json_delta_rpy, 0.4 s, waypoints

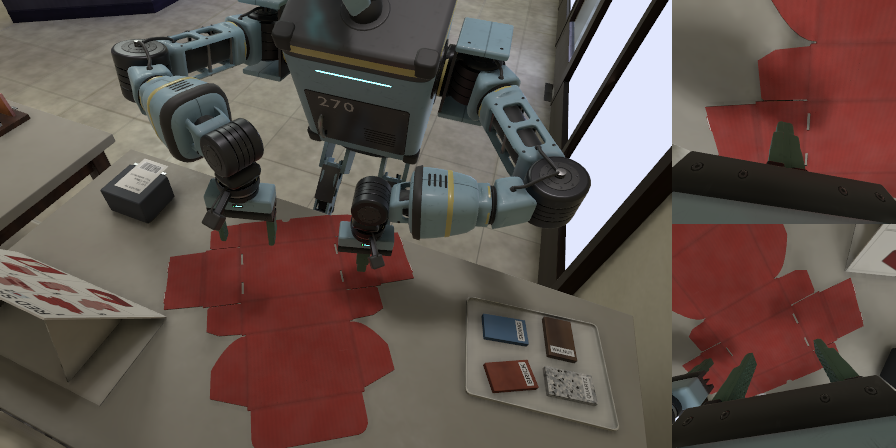R 536 -82 194, 1 -1 -100, 25 -97 1, 80. L 425 125 52, -1 0 -100, 25 -97 -1, 0. Base. Camera 937 205 778, -63 -18 -76, -32 95 4

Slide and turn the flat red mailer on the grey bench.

{"right": {"position": {"x": 0.2, "y": -0.3, "z": -68.4}, "rotation": {"roll": 0.2, "pitch": 0.3, "yaw": 0.0}, "grip": 0.17}, "left": {"position": {"x": 0.2, "y": -0.1, "z": -0.1}}, "base": {"forward": 0.1, "left": 0.1, "turn_left": 0.0}}
